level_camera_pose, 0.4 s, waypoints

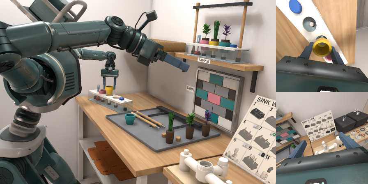R 119 93 755, 90 40 15, 16 0 -99, 110. L -172 393 1712, 0 100 0, -100 0 9, 57. Base. Camera 517, 1 24 97, 100 -5 0
R530523439590540515516500401110 L457598678500600500400500509057 B500500500

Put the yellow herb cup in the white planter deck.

L458602678500600500400500509052
